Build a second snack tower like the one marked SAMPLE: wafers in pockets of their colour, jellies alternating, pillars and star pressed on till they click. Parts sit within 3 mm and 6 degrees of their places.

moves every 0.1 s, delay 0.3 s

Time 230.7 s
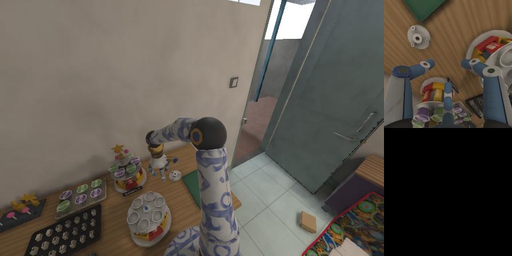C533 R457652365500600500445500417059t500462647i532519646m468519647e511551319

B500513500
B500518500
R500500500 B500523499
B500528499
B500533500
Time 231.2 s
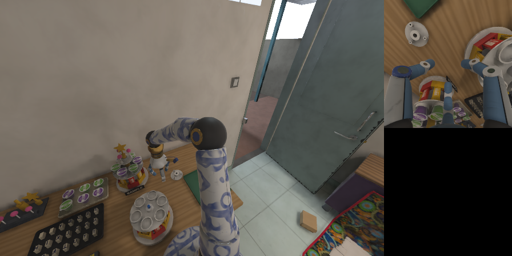C533 R458652365500600500445500417059t500462647i532519646m468519647e512551319

B500537500
B500541499
B499544499
B499548499
B500551499
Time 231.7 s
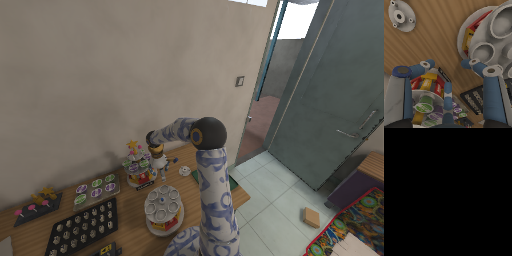C533 R458652365500600500445500417059t500462647i532519646m468519647e513551320

B500553499
B500554499
B500556499
B500557499
B500556499
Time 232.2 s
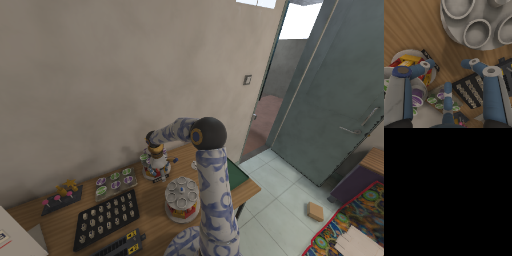C533 R458652365500600500445500417059t500462647i532519646m468519647e514551320

B499556499
B499556499
B500554499
B500553499
B500550499
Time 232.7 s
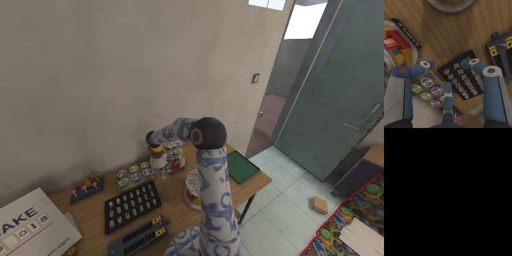C533 R458652365500600500445500417059t500462647i532519646m468519647e514551320

B500547499
B500544499
B500541499
B500537499
B500532500
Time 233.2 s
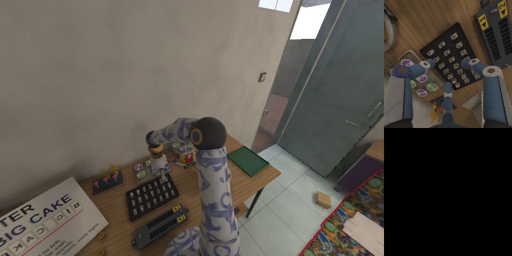C533 R458652365500600500445500417059t500462647i532519646m468519647e513551320

B500527500
B500522499
B500517499
B500512500
B500507500
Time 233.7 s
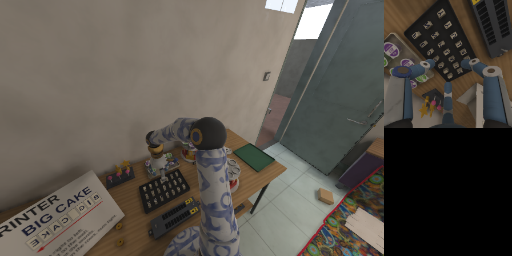C533 R458652365500600500445500417059t500462647i532519646m468519647e512551319

hold
hold
hold
R495503506
R489507515
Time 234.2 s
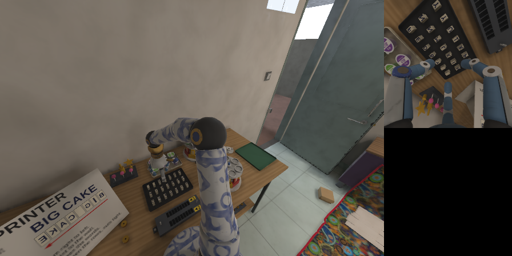C533 R458652365500600500445500417059t500462647i532519646m468519647e511551319

R481515528
R474521537
R471525542
R471526543501499500500
R472527541
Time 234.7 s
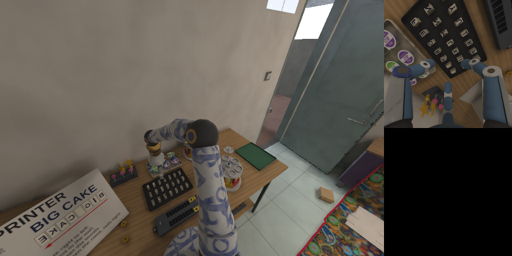C533 R451657374500600500445500417059t500462647i532519646m468519647e508556326

R475528537
R482523526
R490517514
R496509506
hold
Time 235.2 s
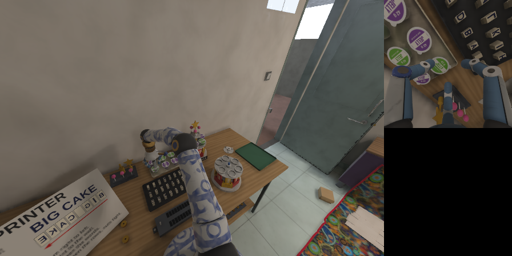C533 R437671395501600499445499416059t500462647i532519646m468519647e494581342

hold
hold
hold
hold
R499499500
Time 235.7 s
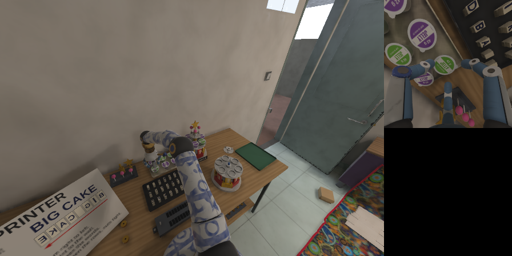C533 R436674398500600500445500416059t500462647i532519646m468519647e490586344

hold
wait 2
R501509504500501500500
R502518507500502500500
R502521506
R501517502
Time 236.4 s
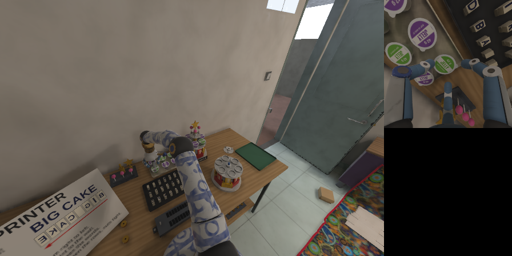C533 R435674398500600500445500416059t500462647i532519646m468519647e490586344

R500510500
hold
hold
Rt500504500i498499500m503498500
Rt500506500i496498500m504497500
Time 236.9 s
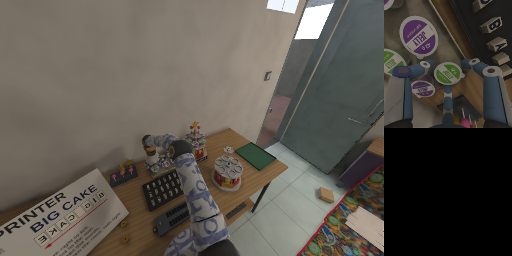C533 R436683400500600500444500417059t500462647i532519646m468519647e489592346

Rt500506500m504497500
Rt500506500i496497500m504497500
Rt500506500i496497500m505498500
Rt500506500i496498500m505498500
Rt500506500i496498500m505498500
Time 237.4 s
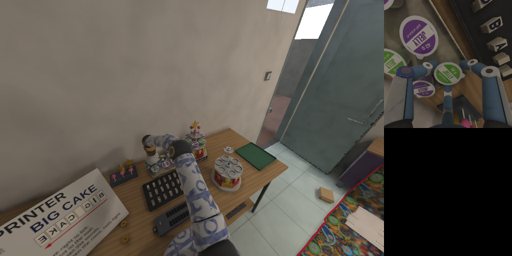C533 R436683400500600500444500417050t500468647i529517646m471516647e489592346

Rt500503499i497498499m503498499
Rt500505497i493496497m507495497
Rt500508496i489493495m511493495
Rt500509496i489493496m511493495
Rt500509497
hold
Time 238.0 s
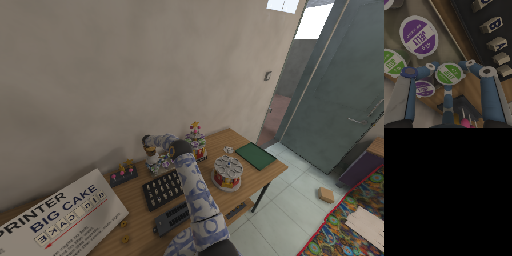C533 R436683400500600500444500417042t500473647i526515647m475515647e489592346

hold
R500493500
R502485500500501500500
R509471500500507500500
R519460501500514500500
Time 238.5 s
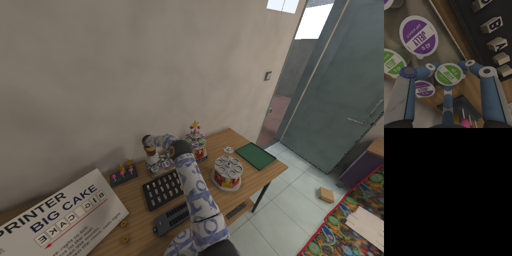C533 R436683400500600500444500417041t500473646i526515646m475514646e489592346

R532462500500524500500
R543472501500531500500
R547482501499535500500
R548488500499536500500
R547490500499535499500
